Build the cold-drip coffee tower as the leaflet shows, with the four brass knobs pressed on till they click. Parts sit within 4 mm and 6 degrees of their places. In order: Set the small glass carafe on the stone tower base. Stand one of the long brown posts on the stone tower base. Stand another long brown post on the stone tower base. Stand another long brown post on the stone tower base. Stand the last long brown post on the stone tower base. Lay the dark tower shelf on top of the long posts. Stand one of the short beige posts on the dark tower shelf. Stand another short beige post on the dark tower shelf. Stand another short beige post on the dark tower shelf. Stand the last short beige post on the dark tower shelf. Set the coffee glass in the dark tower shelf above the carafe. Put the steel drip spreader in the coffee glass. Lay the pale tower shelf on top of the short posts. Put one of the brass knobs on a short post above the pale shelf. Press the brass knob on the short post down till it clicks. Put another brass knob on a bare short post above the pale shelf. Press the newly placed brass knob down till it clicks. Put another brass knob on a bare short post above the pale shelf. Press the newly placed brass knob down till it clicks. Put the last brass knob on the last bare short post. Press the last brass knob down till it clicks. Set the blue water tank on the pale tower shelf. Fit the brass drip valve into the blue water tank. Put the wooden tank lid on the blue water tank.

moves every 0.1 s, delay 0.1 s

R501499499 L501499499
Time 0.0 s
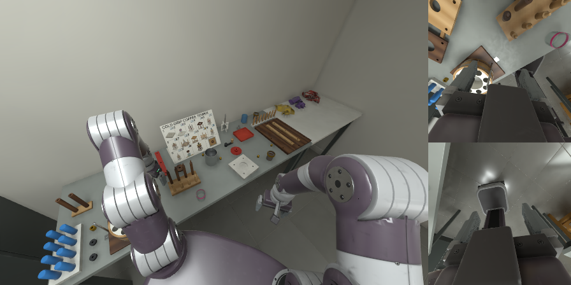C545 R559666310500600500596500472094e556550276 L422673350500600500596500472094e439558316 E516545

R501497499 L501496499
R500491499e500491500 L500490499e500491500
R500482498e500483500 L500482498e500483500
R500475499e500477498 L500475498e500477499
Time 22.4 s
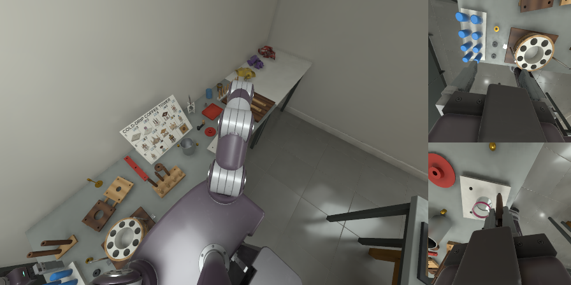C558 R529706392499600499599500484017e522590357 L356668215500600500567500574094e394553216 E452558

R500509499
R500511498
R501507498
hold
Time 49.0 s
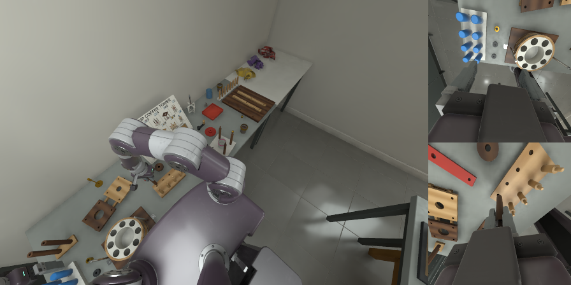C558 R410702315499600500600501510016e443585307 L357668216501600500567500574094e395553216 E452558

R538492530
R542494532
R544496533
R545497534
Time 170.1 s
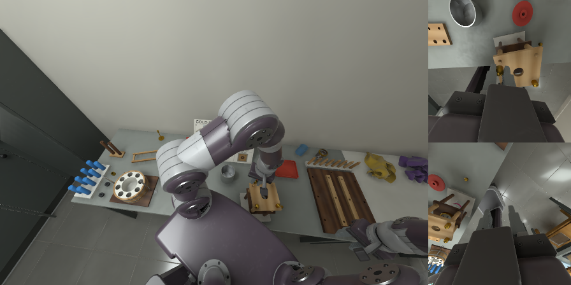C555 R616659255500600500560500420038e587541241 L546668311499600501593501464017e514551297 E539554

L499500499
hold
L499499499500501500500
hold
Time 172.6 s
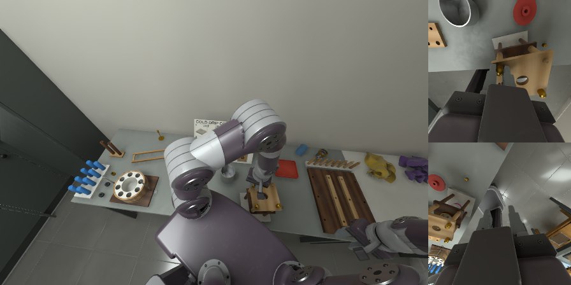C555 R616659255500600500560500420038e587541241 L546678310500600501593500463019e520557300 E539554

hold
hold
L499495500
L499488500
L499485501
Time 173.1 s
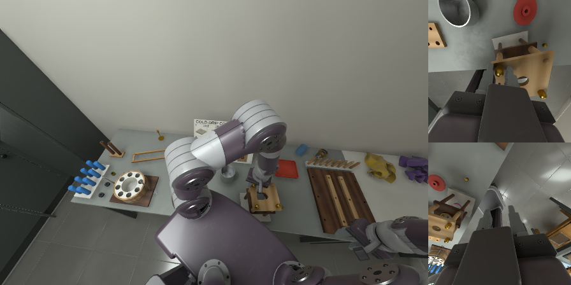C555 R616659255500600500560500420038e587541241 L546678310500600501593500463028e520558300 E539554

L498486501
L499490500
L499495500
hold
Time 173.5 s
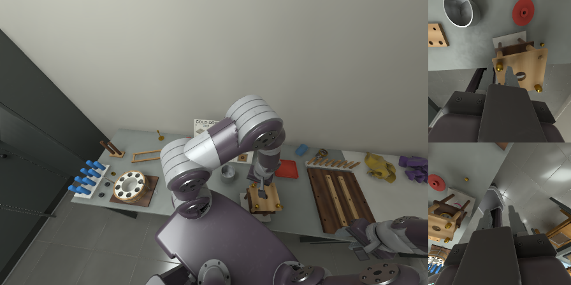C555 R616659255500600500560500420038e587541241 L546673311500600501593500463028e517554299 E539554

hold
L499499500500500500472
hold
hold
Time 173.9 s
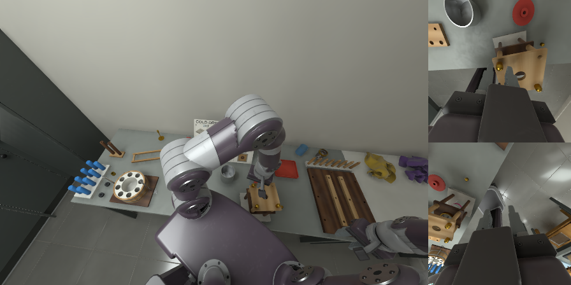C555 R616659255500600500560500420038e587541241 L546673311500600501593500463014e517554298 E539554

hold
L499502499
L499506499
L498509500
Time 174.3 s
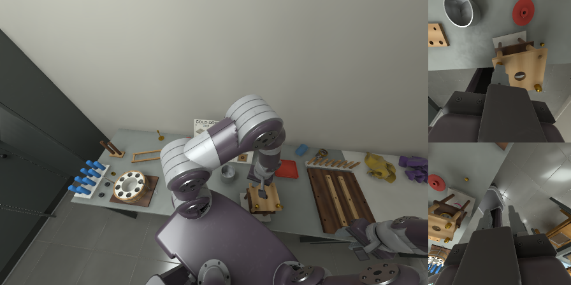C555 R616659255500600500560500420038e587541241 L546674311500600501593500463000e517554299 E539554

L498509500
R499499500 L498511500
L498514500
L498515500499500500500
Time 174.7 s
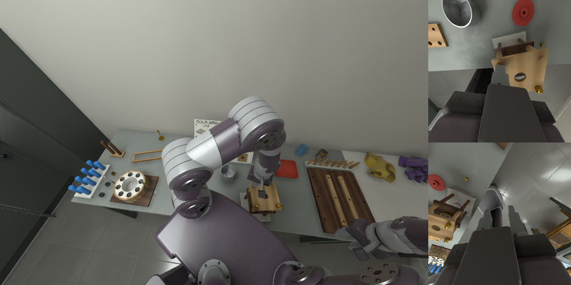C555 R616659256500600500560500420038e588541242 L547675311500600501593500463000e519555300 E539554

hold
hold
hold
R497501511500498500500 L497506500
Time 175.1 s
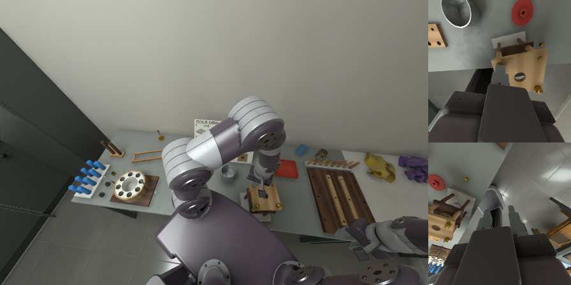C555 R616659256500600500560500420038e588541242 L547675311501600501593499463000e519555300 E539554

R493505522500496500500 L497497500
R489515529500493500500 L498488501
R487527531500492500500 L498480502500500500510
R485537530500491500500 L491479506500500500507
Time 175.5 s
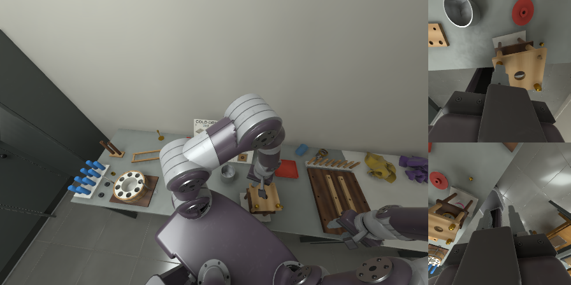C555 R613663264500600500565500424038e587543246 L546671311500600500593500463000e516553298 E539554

R486542529501490500500 L483482512
R486544529501489500500 L473485520
R487546528501489500500 L465487527500501500516
R487547527501490500500 L459490532e476490511
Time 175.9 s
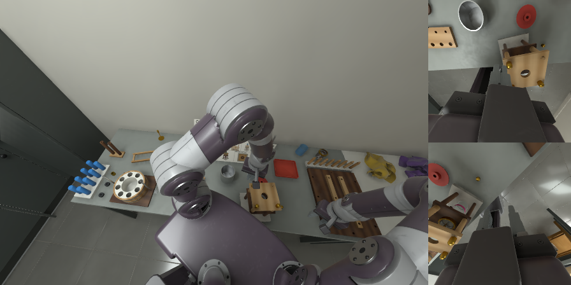C555 R608680276500600500576500434038e594555262 L538665317501600500593499463005e508548299 E539554

R488547525501490500500 L456492534501501501510e479492513
R489548523501490500500 L456495535501502501500e481494514
R490549522501489499500 L456497534501502501505
R490549522501489499500 L455499534
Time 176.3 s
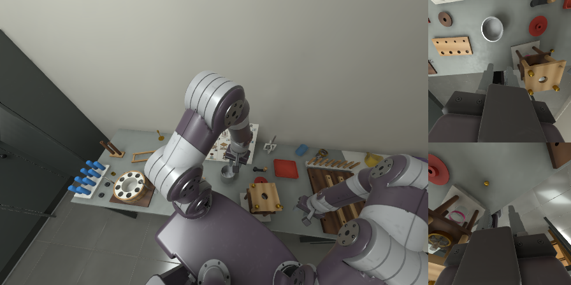C555 R604700287499600500584500446038e598573277 L521662331501600500592499461034e499545303 E539554

R491548522500490499500 L456501534501501501500
R492544519500491500500 L460503531
R493539516501492500500 L465504527501501502500
R495530512501494499500 L473504520501501502500
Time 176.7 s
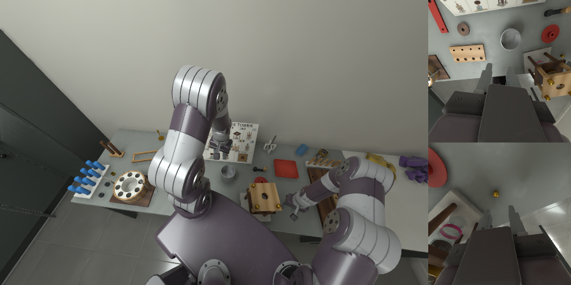C555 R600720295499600499591500458038e596593287 L505662344502600500592498460033e492545310 E539554

R497521507501495500500 L481504513
R499511503 L490503507
L496501502
hold
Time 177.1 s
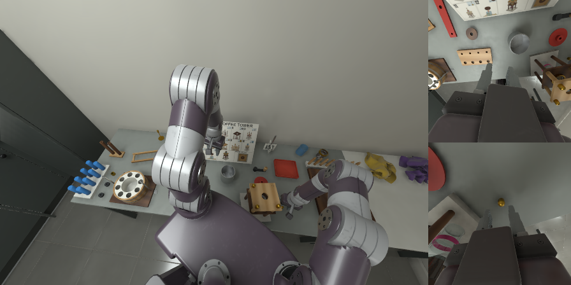C555 R599727298500600500593500463038e595602290 L498664349500600500591500459033e489547314 E539554

hold
hold
hold
hold
R501500499
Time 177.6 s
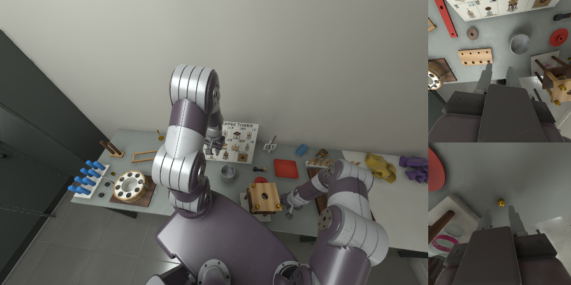C555 R599727299500600500593500463038e594602290 L498664349500600500591500459033e489547315 E539554

hold
hold
hold
R501506500
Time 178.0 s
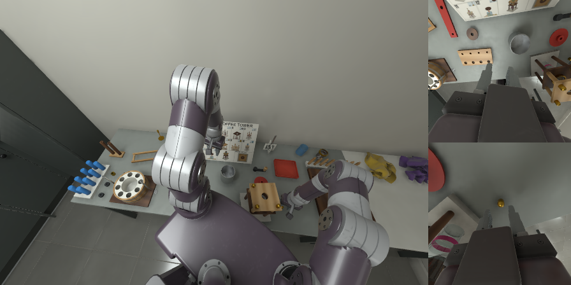C555 R600727299500600500593500463038e595603290 L498664349500600500591500459033e489547315 E539554

R503514501
R503519500
R502519500
R501516499
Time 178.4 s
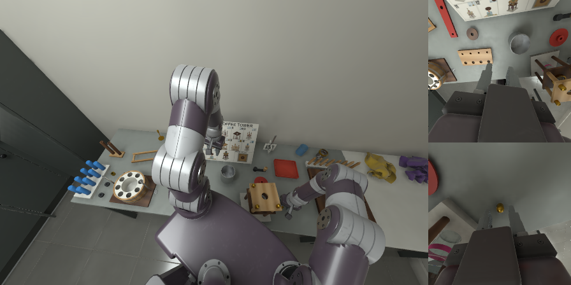C555 R601734299499600500593500463038e595608289 L498664349500600500591500459033e489547315 E539554

R500512499501500499500
R499506499
hold
R500500499
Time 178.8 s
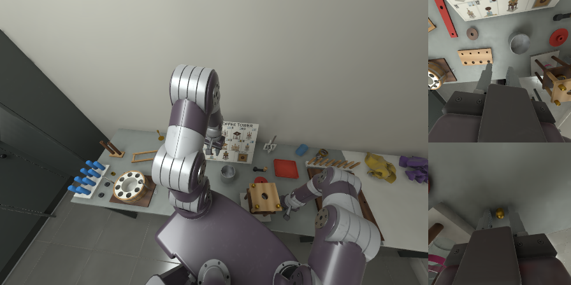C555 R601738299500600500593500463038e595613289 L498664349500600500591500459033e489547315 E539554

R500500499500500500462
hold
R500499499
hold
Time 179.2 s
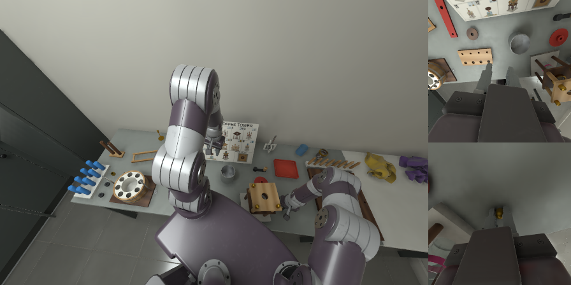C555 R601738299500600500593500463017e595613290 L498664349500600500591500459033e489547315 E539554

R500497499
R499487500
R498474501
R496461501
R494452502
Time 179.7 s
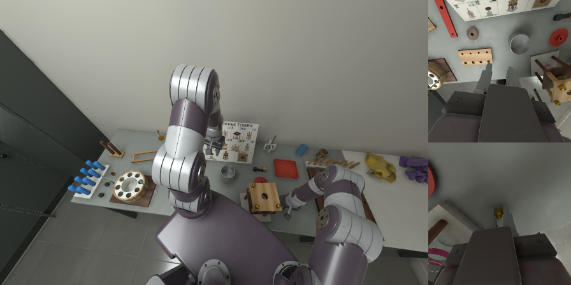C555 R600733299500600501593500463017e595608290 L498664349500600500591500459033e489547315 E539554

R492447503
R490445504
R489445504
R488445505
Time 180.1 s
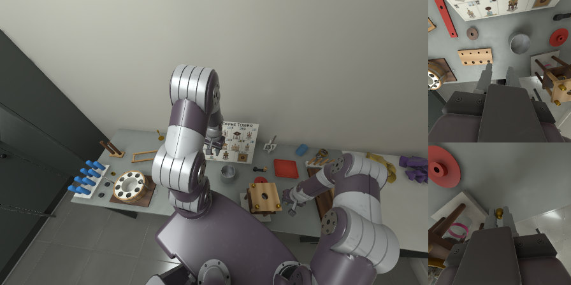C555 R597712300500600501593500463017e591588288 L498664349500600500591500459033e489547315 E539554

R486446505
R483446506
R481447507
R478449508
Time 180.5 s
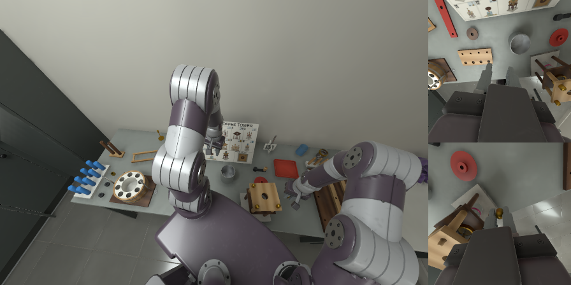C555 R592690303501600501593500463017e582568282 L498664349500600500591500459033e489547315 E539554

R472452510
R468457512
R466470512
R467483512
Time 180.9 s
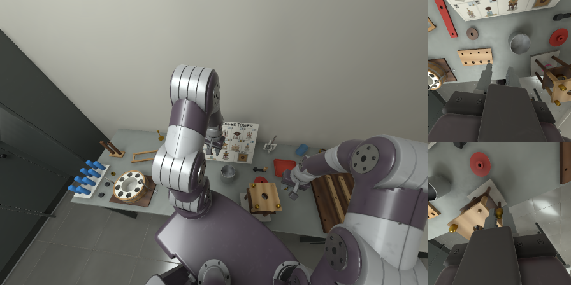C555 R581670307501600501593499463017e571553275 L498664349500600500591500459033e489547315 E539554

R475497509
R485506505
R493507501
hold
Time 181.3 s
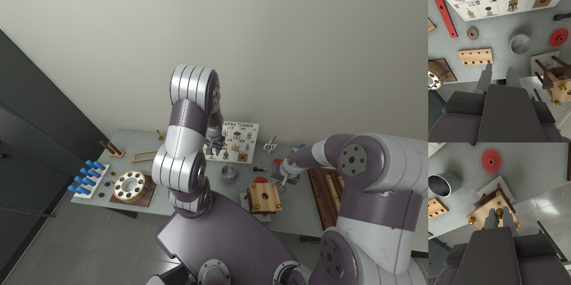C555 R571668310500600500593500463017e564552275 L498664349500600500591500459033e489547315 E539554

hold
hold
hold
R501504499
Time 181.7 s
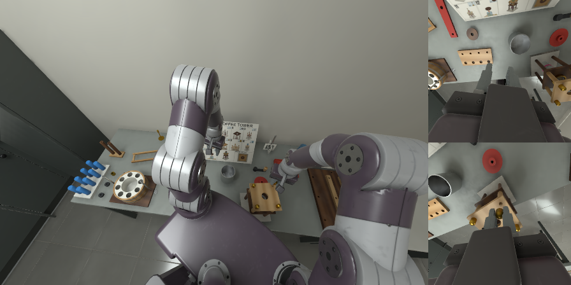C555 R570668311500600500593500463017e564553276 L498664349500600500591500459033e489547315 E539554

R502509498
R502511498
R502509498
R501507498
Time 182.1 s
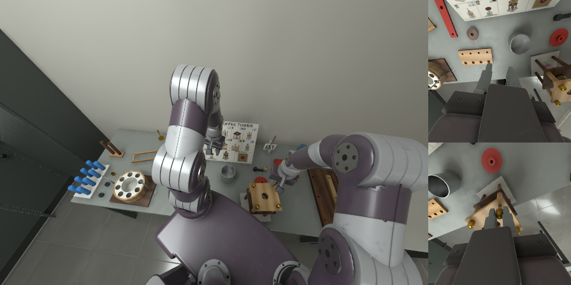C555 R570672310500600500593500463017e565555278 L498664349500600500591500459033e489547315 E539554

R500506497
R499506498
R500506499
R500507499
